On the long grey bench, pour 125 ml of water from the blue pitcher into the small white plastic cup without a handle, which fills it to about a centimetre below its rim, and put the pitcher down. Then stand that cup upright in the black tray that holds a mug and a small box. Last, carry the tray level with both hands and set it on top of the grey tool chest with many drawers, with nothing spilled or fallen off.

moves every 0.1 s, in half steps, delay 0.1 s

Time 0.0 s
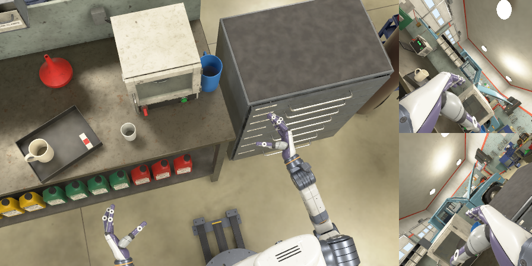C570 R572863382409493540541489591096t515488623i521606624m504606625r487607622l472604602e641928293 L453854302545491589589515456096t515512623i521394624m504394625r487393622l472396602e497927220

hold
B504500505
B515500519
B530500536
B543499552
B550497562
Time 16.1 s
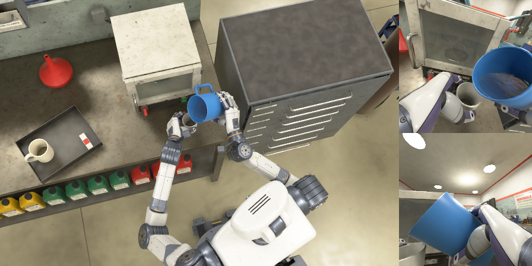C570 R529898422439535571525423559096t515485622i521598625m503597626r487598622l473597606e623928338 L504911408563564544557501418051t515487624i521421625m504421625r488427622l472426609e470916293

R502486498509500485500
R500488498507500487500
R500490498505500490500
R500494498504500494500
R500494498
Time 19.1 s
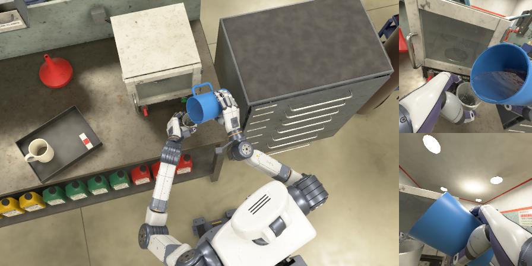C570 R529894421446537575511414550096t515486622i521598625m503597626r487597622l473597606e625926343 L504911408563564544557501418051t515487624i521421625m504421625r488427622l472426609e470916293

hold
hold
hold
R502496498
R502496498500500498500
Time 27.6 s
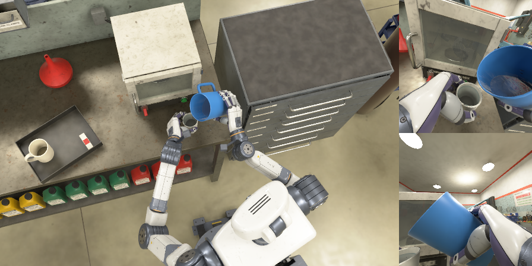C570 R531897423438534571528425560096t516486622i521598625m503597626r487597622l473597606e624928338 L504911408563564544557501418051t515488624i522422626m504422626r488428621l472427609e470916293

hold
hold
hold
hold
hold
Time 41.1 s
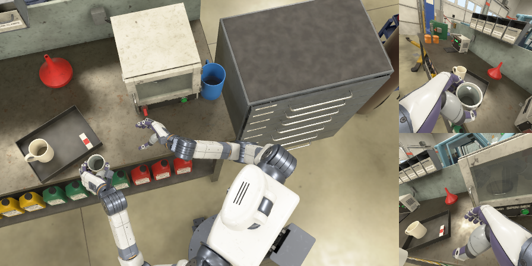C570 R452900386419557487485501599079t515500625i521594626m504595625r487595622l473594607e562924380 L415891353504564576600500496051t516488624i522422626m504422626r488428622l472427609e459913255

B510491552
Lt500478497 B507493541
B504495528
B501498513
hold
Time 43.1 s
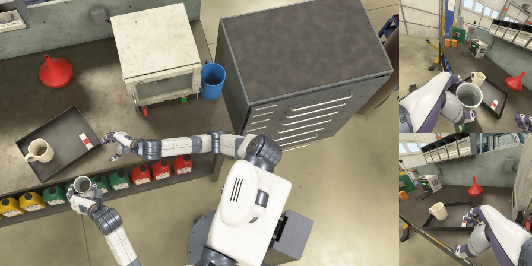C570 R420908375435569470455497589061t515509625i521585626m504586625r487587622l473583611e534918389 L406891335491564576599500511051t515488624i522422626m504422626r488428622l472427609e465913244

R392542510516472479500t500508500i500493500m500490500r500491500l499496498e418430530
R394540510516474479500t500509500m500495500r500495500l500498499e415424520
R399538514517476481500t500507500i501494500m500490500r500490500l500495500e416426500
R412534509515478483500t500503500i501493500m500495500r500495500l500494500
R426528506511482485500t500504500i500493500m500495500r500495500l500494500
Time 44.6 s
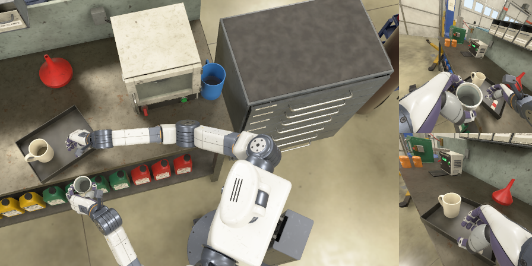C570 R385923379465589469429496570026t515526625i521567625m504568625r487568622l473570609e502891388 L406891335492564576599500511051t515488624i522422626m504422626r488428622l472427609e465912244

R498516498
R494534494500500502500
R491550491
R491554493
R494550494
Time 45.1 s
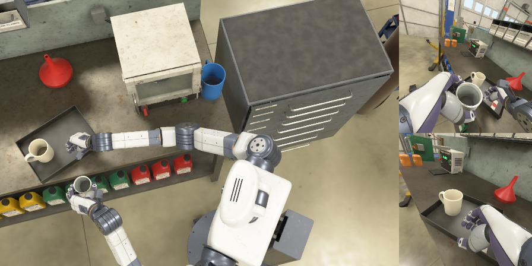C570 R384930378465588469428496570026t515526625i521567625m504568625r487568622l473570609e502893386 L406891335492564576599500511051t515488624i522422626m504422626r488428622l472427609e465912244

R496542496
R498536498
R500534500
R500532500
R500528500
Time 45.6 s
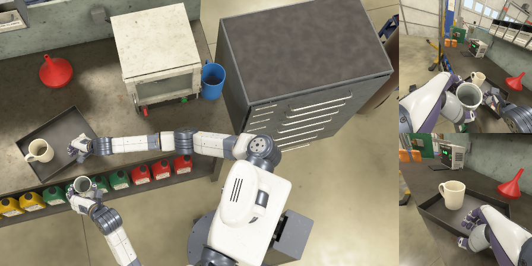C570 R383940378465588469429496570026t515526625i521567625m504568625r487568622l473570609e501894382 L406891335492564576599500511051t515488624i522422626m504422626r488428622l472427609e465912244

R500518500
hold
hold
Rt500506500i500495500m500495500r500495500l500495500
hold
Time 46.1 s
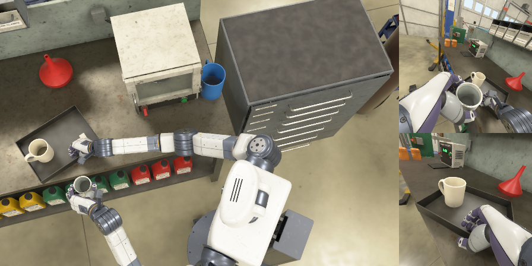C570 R383943378465588469429496570026t515526625i521567625m504568625r487568622l473570609e500894381 L406891335492564576599500511051t515488624i522422626m504422626r488428622l472427609e465912244

Rt500506500i500495500m500495500r500495500l500495500
Rt500505500i500495500m500495500r500495500l500495500
Rt500505500i500495500m500495500r500495500l500495500
Rt500505500i500494500m500495500r500495500l500495500
Rt500505500i500494500m500495500r500495500l500495500
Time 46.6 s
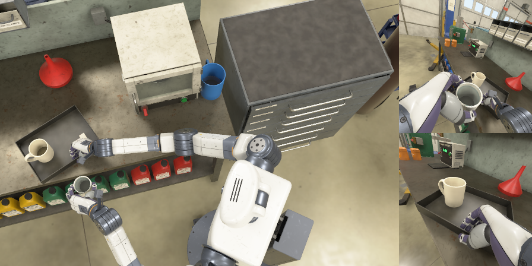C570 R383943378465588469429496570008t515535625i521558626m504559625r487559622l473561609e500894381 L406891335492564576599500511051t515488624i522422626m504422626r488428622l472427609e465912244

Rt500501500i500494500m500495500r500495500l500495500
Ri500495500m500495500r500494500l500495500
R500500502t500508497i499496498m500498499r500493500l500493500
Rt502522491i499490495m500497497
Rt504534484i498484492m500494496
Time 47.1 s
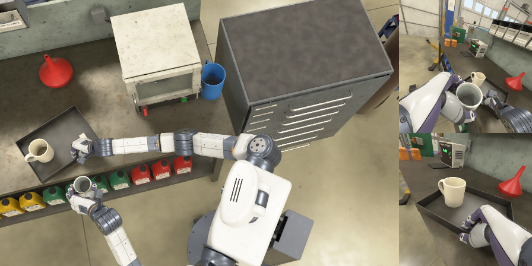C570 R383943378465588469429496570000t515537625i521552626m504552625r487550622l472552609e501894381 L406891335492564576599500511051t515488624i522422626m504422626r488428622l472427609e465912244

Rt504535483i498481491m500493497
Rt504533483i500480490r501495497
R508500499m501493496
R522498494r501494497
R537498491e536532529
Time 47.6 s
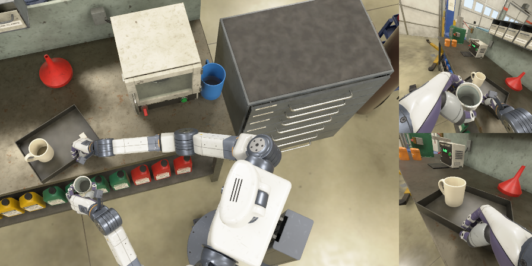C570 R383943378465588470429495570000t515541624i520553626m504552624r487549622l473550609e501895381 L405891335492564576599500511051t515488624i522422626m504422626r488428622l472427609e465912244

R551498488e545536533
R559498488e551538532
R561498485
R561498485
R559498488
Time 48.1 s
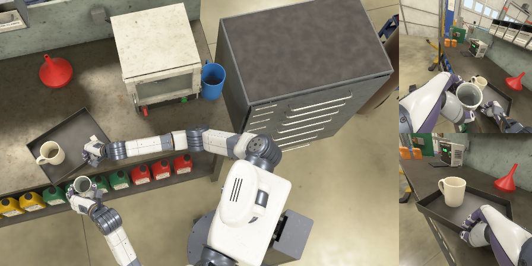C570 R397943375464588470429495570000t515541624i520553625m504552624r487549622l473550609e512904388 L406891335492564576599500511051t515488624i522422626m504422626r488428622l472427609e465912244

R557498488t503531484
R551498488
R543500491
R533500491
R522498494
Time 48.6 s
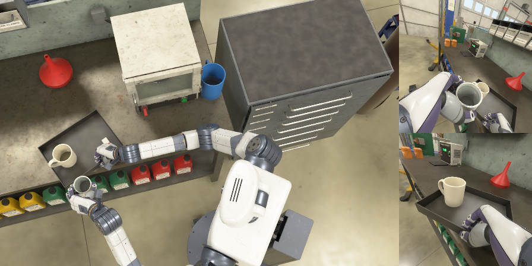C570 R409943372464588470429495570000t515541624i520553625m504552624r487549622l473550609e524911392 L406891335492564576599500511051t515488624i522422626m504422626r488428622l472427609e465913244

hold
hold
hold
Rt501517494i500489496m500496499r501497499
Rt500501500i500500501m500500501r500500501
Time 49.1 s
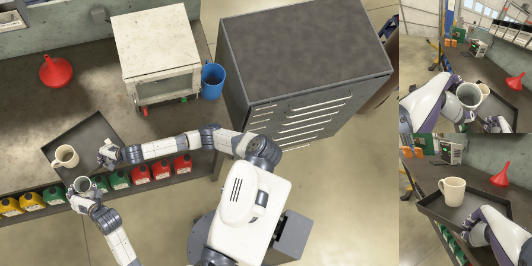C570 R411943371465588469429496570000t515541624i520553625m504552624r487549622l473550609e526912392 L406891335492564576599500511051t515488624i522422626m504422626r488428622l472427609e465913244

Rt500498500i500502500m500502500r500502500l500502500
Rt500497499i499504499m500504499r500502499l500505500
Rt500490500i500511499m500507499r499514499l500515500
Rt500486500i500514499m500513501r499519501l499514500
Rt500491500i501509500r501514500l500509500
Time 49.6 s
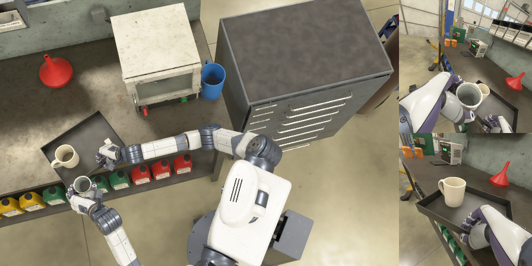C570 R411943371465588469429496570012t515533624i520561625m504558624r486558622l473560609e526912392 L406891335492564576599500511051t515488624i522422626m504422626r488428622l472427609e465913244

Rl500507500
hold
hold
hold
hold
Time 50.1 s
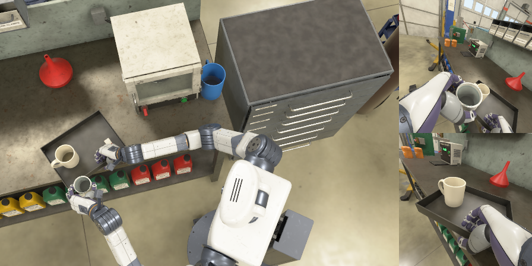C570 R411943371465588469429496570026t515526624i521568625m504567625r487568622l473570609e526912392 L406891335492564576599500511051t515488624i522422626m504422626r488428622l472427609e465913244

R502482500
R500462500e493488513
R500438500e487482517
R500426502500502500500e483478517
R501420516498510502500
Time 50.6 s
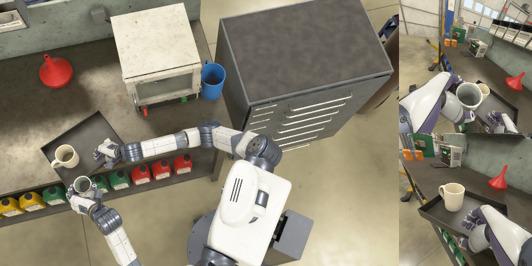C570 R411934371465588469429496570026t515526624i521568625m504567625r487568622l473570609e524910394 L406891335492564576599500511051t515488624i522422626m504422626r488428622l472427609e465913244

R500428532496520502500
R502446548494530504500
R500464556492534505500 L500500502
R501476562492538505500 L499504510
R499482564492540505500 L500506520
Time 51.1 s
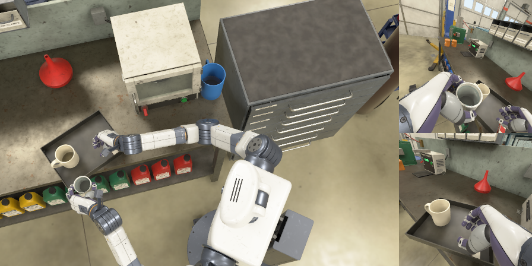C570 R411920382456586474446497584026t515526624i521568625m504567625r487568622l473570609e522907396 L406891336492564576599500511051t515488624i522422626m504422626r488428622l472427609e465913244

R501486562492540507500 L498510528500502500500
R501488564492540507500e492496499 L498512532
R501488564492540507500 L497516540500502500500
R499486562494540506500 L497516544500502500500
R501488562492540505500 L496518550
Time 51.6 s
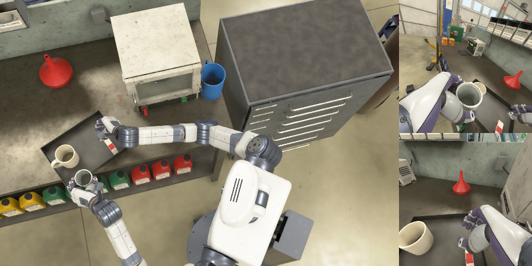C570 R411916398444582486477502597026t515526624i521568625m504567625r487568622l473570609e520907395 L405894344493565576600500510051t515488624i522422626m504422626r488428622l472427609e465913249

R501488562492540505500 L496522552500502500500
R499486562492540505500 L496522556500504500500
R499488562492540507500 L496522558
R499486560492540507500 L494522557500502502500
R501488562492540507500e474474500 L496524556500502502500e490488527
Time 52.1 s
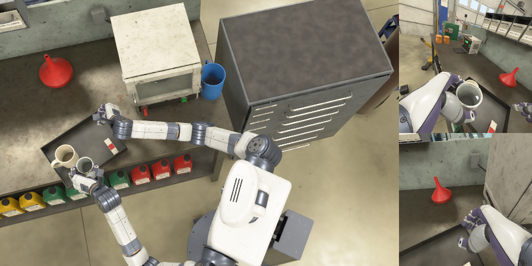C570 R410913415438578501512508599026t515526624i521568625m504567625r487568622l473570609e515904393 L404900358495565576600500507051t515488624i522422626m504422626r488428622l472427609e465913259

R499486560494540504500 L496522556500502500500e477478518
R499486562494540504500 L496520554500502500500e473474514
R498486558492538505500 L496520552502502500500e475474516
R498488558492536507500 L498518548500504500500e475474516
R500490550494532504500 L497516542e477474516
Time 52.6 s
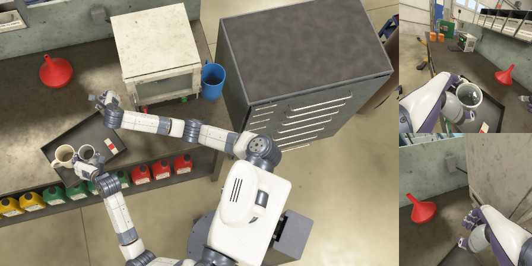C570 R410910431438576517544516589026t515526624i521568625m504567625r487568622l473570609e508897393 L403906372496564577600500505051t515488624i522422626m504422626r488428622l472427609e461908265

R499492538496526502500 L497514536500502500500e487482519
R500492528496520502500 L498512530e496490520
R499494518498512502500 L500510526
R501498508 L500506520
L499504516500502500500
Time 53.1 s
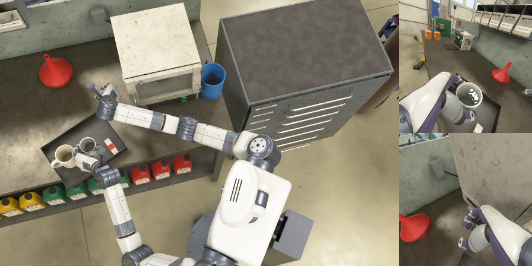C570 R410908439440575526558520579026t515526624i521568625m504567625r487568622l473570609e503890392 L402909380497564576600500504051t515488624i522422626m504422626r488428622l472427609e458905270

hold
L500500502
hold
hold
L500500500
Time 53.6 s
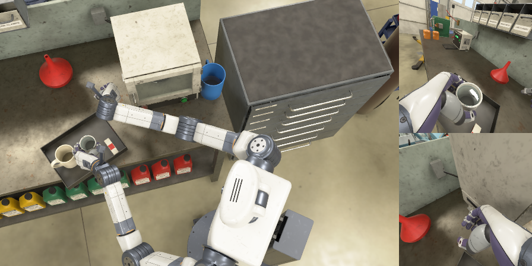C570 R410908439439575526558520579026t515526624i521568625m504567625r487568622l473570609e502889392 L402910382498564576600500503051t515488624i522422626m504422626r488428622l472427609e458904272

L500502502
L500512506
L501526512
L499540518
L500550522
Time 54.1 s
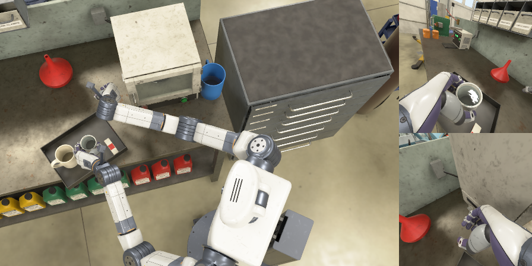C570 R410908439439575526558520579026t515526624i521568625m504567625r487568622l473570609e503889392 L402913383498564576600500503051t515488624i522422626m504422626r488428622l472427609e459905272

L500556524
L500558524502498502500
L500554520
L499550514e511504513
L498544506500500500500
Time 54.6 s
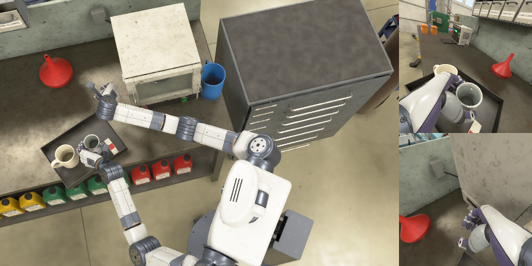C570 R410908439439575526558520579026t515526624i521568625m504567625r487568622l473570609e502889392 L402927389497564577600500504051t515488624i522422626m504422626r488428622l472427609e464907278

L500538502
L502532500
L500524500
L500520500
L500518498
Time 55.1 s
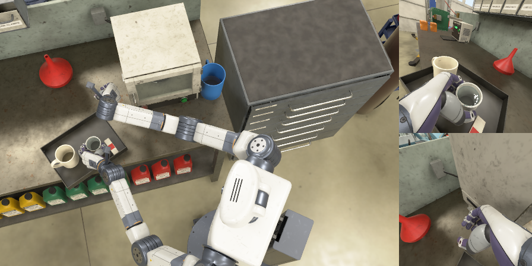C570 R410908439439575526558520579026t515526624i521568625m504567625r487568622l473570609e503889392 L402936389497564577600500503051t515488624i522422626m504422626r488428622l472427609e466908279

hold
hold
hold
L500504500
hold
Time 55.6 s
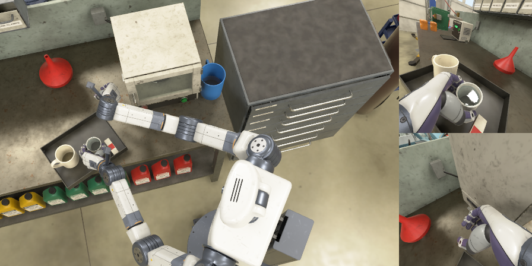C570 R410908439439575526558520579026t515526624i521568625m504567625r487568622l473570609e503889392 L402937389497564577600500503051t516488624i522422626m504422626r488428622l472427609e466909279

hold
L500502498
hold
L500500500
hold
